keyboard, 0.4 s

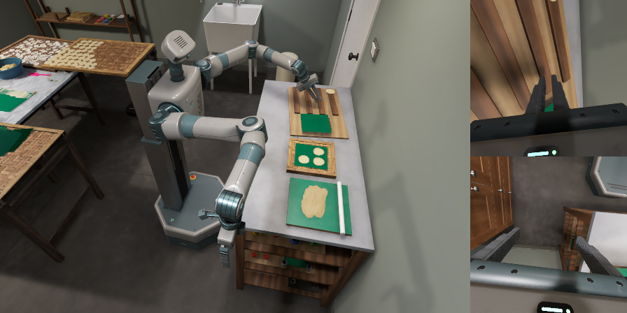R -26 921 440, 0 100 0, 26 0 96, 128. L 515 1030 1473, 60 79 -14, 77 -62 -18, 14. Base. Camera 1971, -1 72 69, 100 1 0

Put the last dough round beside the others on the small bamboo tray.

L> d46 f2 w101 q4 j1
